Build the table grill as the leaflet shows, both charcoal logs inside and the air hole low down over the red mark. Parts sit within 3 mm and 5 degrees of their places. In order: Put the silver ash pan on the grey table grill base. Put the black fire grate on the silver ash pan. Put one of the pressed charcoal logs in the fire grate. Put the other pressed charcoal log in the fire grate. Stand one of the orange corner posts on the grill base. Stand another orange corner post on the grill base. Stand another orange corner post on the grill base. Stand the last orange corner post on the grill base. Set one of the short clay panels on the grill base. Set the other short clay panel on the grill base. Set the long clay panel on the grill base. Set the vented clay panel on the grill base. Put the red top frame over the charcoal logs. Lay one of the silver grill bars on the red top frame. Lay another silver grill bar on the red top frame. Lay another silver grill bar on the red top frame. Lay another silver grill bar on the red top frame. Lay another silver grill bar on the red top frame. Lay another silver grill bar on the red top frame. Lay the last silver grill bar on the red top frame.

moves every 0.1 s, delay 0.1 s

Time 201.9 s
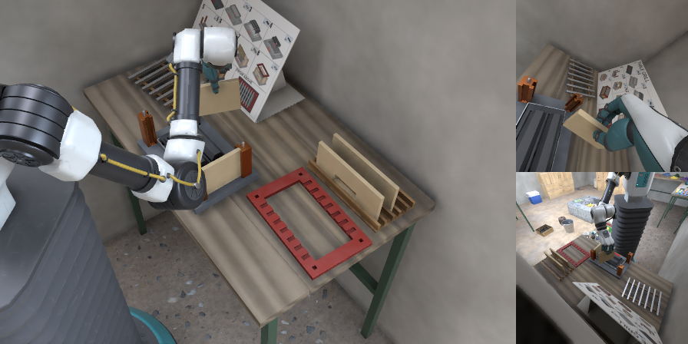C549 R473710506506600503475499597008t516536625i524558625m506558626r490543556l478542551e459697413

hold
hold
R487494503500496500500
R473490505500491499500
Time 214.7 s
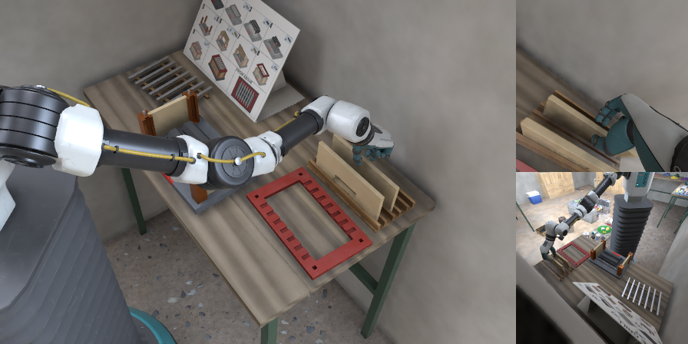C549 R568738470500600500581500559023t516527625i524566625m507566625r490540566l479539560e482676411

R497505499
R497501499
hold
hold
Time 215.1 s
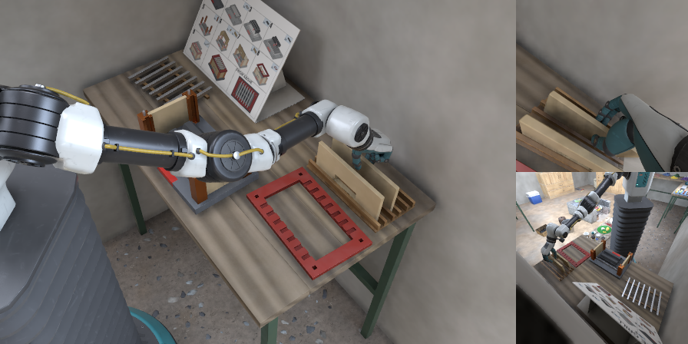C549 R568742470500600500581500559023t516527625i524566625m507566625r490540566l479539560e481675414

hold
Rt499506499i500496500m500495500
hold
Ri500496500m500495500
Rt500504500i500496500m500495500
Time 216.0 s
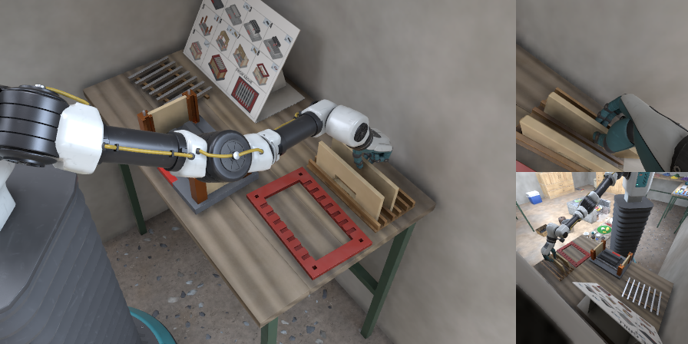C549 R568741470500600500581500559010t515533625i524558625m507558626r490540566l479539560e481675414

Rt501505498i499499499m499497498l500500499
Rt501511497i499498499m499494499r500500497l500500498
Rt501513496i499497498m499494498l501500497
Rt501511497r500500497
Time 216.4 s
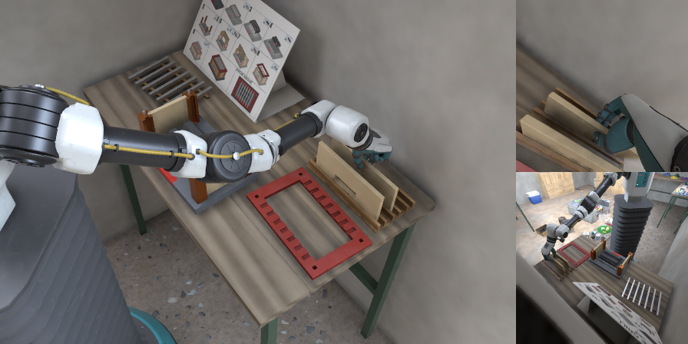C549 R568742470500600500581500559008t515534624i524558625m506557625r490540565l478539558e481675413

R498492499m500494498r500500497l501501498
R498482498r500500497l501500498
R497468499r500500497l500500498
R494455499r500500497l500500498
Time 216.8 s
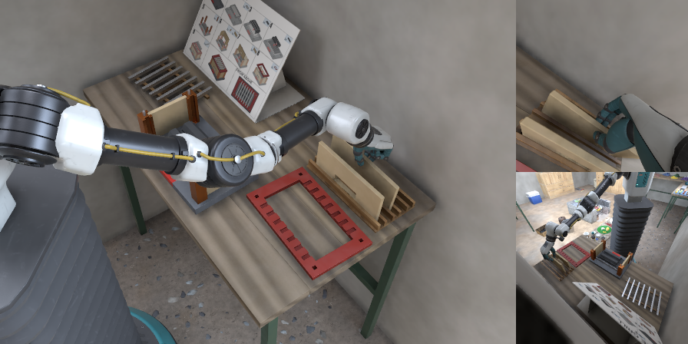C549 R568738470500600500581500559008t515535624i524558625m506557626r490540561l479540555e482676411

R488448502500500499500
R479447505t500509497m499494497r500501497l500501498
R468452509
R460457513499499500500
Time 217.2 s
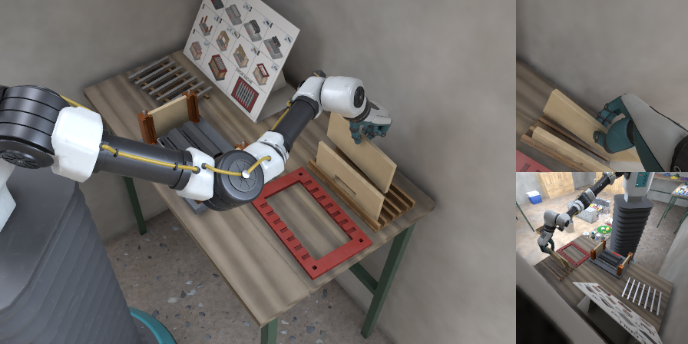C549 R562718472501600500581499559008t516535624i524558625m506557626r490540558l479541553e487674398

R454465515r500501499l500501498
R450471516499500500500
R448478517499500500500
R447482518t499509497r499501499
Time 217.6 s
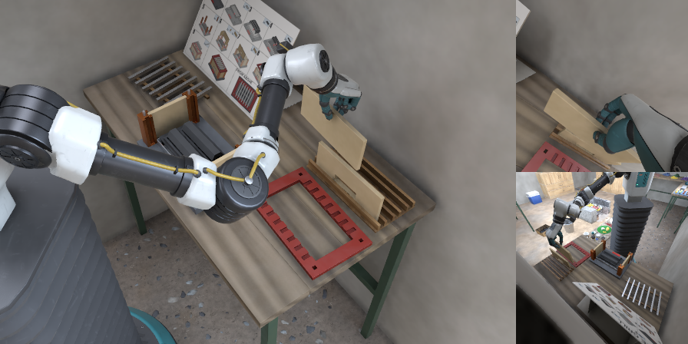C549 R540704479502600498580499560008t515534624i524558625m506557625r490541557l478542551e488673391

R446485519499499500500
R446488519
R445491519
R444492519499499500500
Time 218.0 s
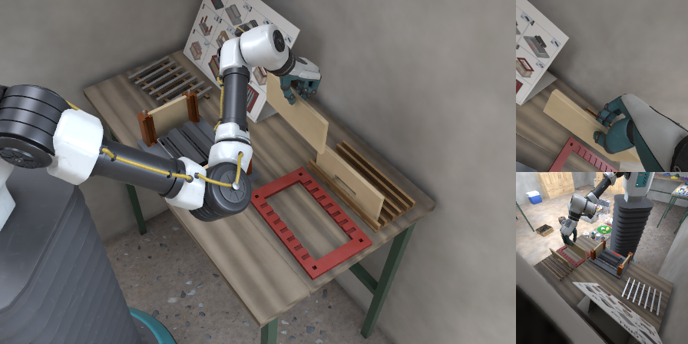C549 R520700485503600498580499560008t515534624i524558625m506557625r490542556l478542551e481682398

R444494519
R444496520
R445498519499500500500
R445500518499500499500
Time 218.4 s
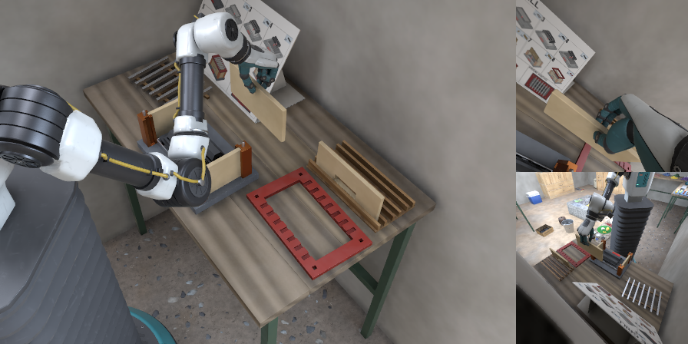C549 R497699493503600497579500561008t515534624i524558625m506557625r490542556l478542551e461695414

R448503517499499499500
R452506515
R464510511
R478513506m500493496r500501500
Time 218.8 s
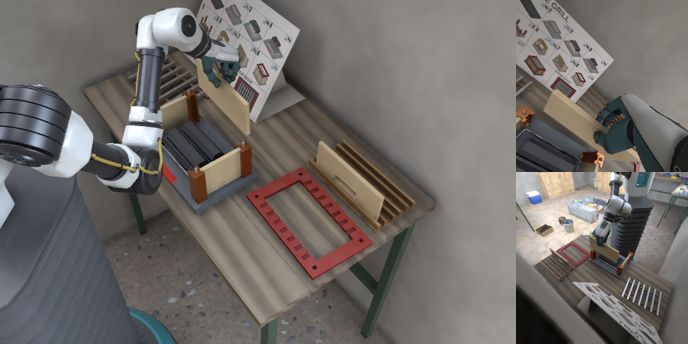C549 R476701500504600496579500561008t515534624i524558625m506557625r490542556l478542551e436701426

R490512502499500500500
R495507500
R497502500
hold
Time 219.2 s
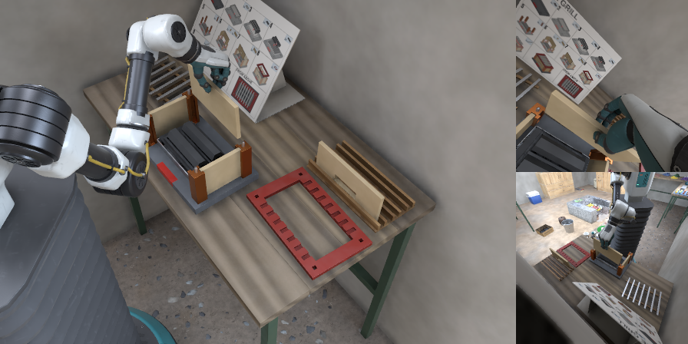C549 R472706501504600495579500561008t515534624i524558625m506556625r490543556l478542551e429702426

R498498500
R498498500
hold
hold
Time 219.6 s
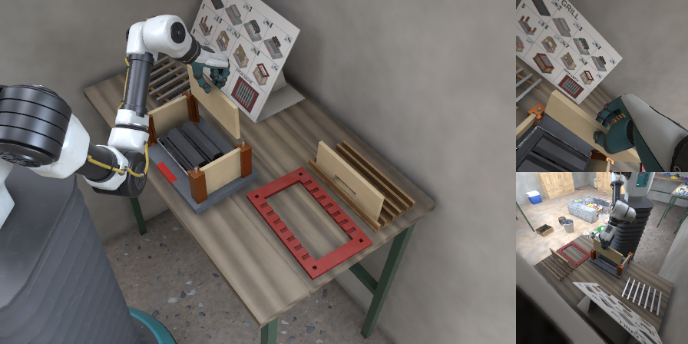C549 R472707501504600495579500561008t515534624i524558625m506556625r490543556l478542551e428702426

hold
Rt498509498i499497499m500494497
hold
R500498499
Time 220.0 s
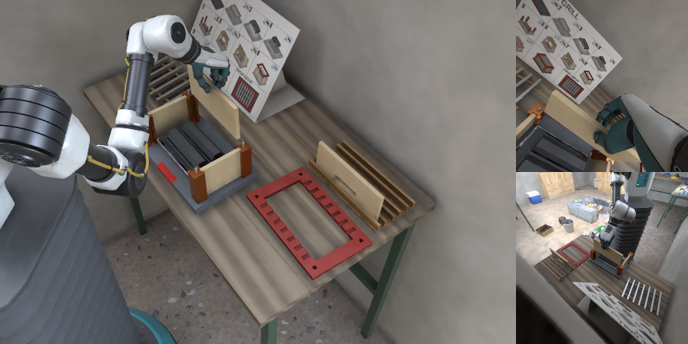C549 R472707501504600495579500561008t515534624i523558625m506556625r490543556l478542551e428702426

hold
hold
hold
R499498500499499500500
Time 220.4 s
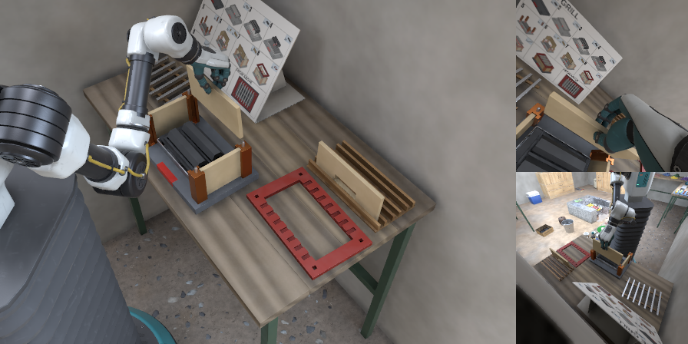C549 R472707501504600495579500561008t514534624i523557625m507557625r490543556l478542551e428702426

R499499500498498501500
R499500500497498501500
R499500500498498501500
R499501500
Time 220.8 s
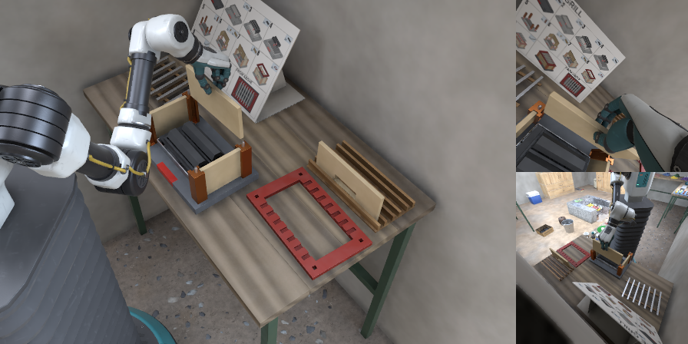C549 R472708502503600492577503563008t514534625i523557625m507556625r490543556l478542551e429702427

R499501499499500500500
R499503499
R498503500500500500500
R497503501
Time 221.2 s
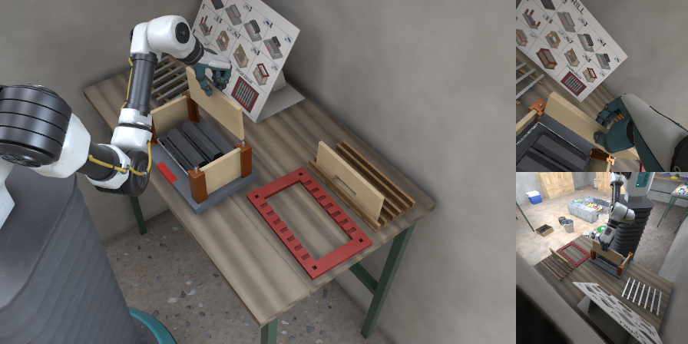C549 R472710502502600491577504563008t514534625i523557625m507557625r490543556l478542551e429702427

R496501502
hold
R498498501
hold
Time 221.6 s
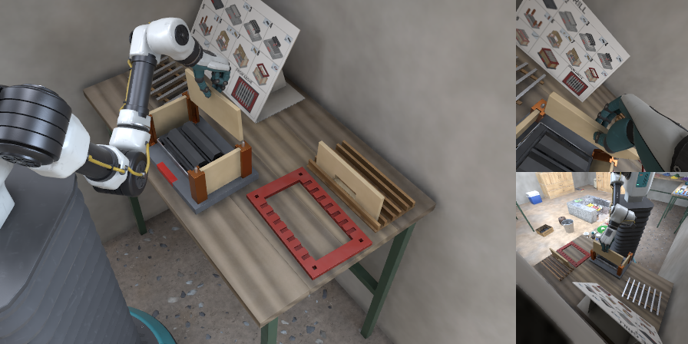C549 R472711502502600491577504564008t514534625i523557625m507557625r490543556l478542551e429702426

Rt500510497i500498500m499493497
hold
hold
R498498498501501500500
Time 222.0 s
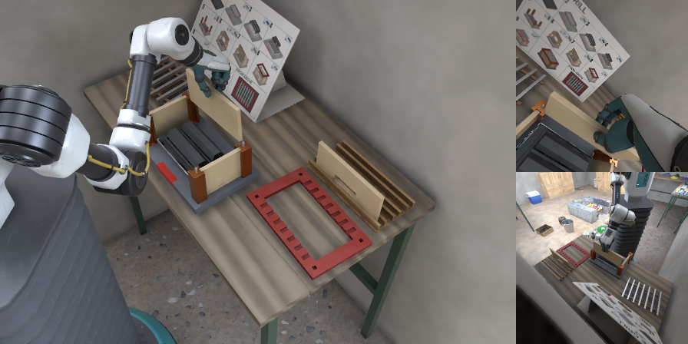C549 R472711503502600491577504564008t514534624i524558625m506557625r490543556l478542551e429702427

R498498498502501501500
R498499498502501501500
R500499498502501501500
R499500497
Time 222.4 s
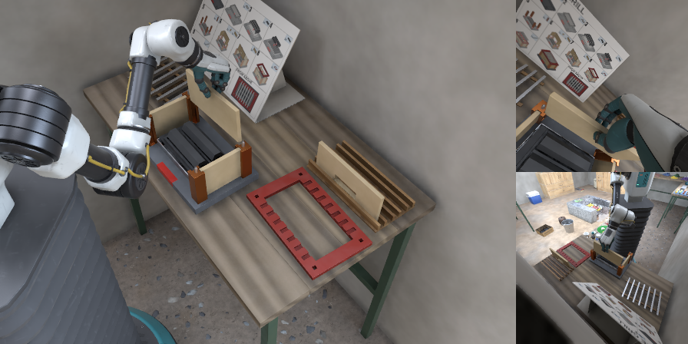C549 R471712502501600493578504563008t514534624i524558625m506557625r490543556l478542551e429702426

R499499497501501501500
R499499497501501501500
R500499498501500501500
R500500498501499501500
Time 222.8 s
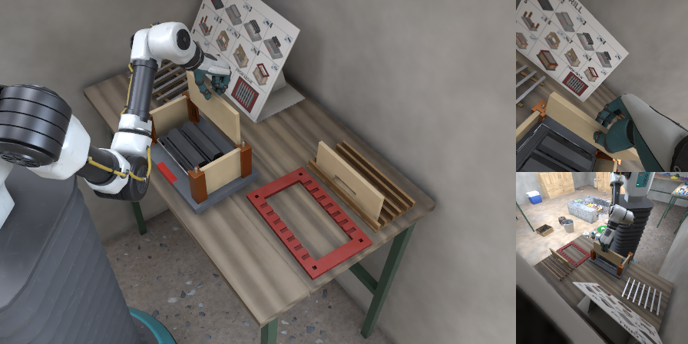C549 R472712502499600495578504562008t514534624i524558625m506557625r490543556l478542551e429703424

R501499498
R500498498501500500500
hold
hold
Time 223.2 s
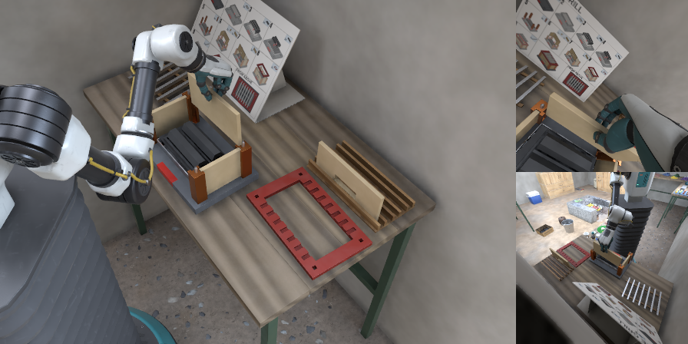C549 R472713501498600496578504562008t515534624i524558625m506556625r490543556l478542551e431704423

hold
R499495499
R499492499
R499490499
R498490499
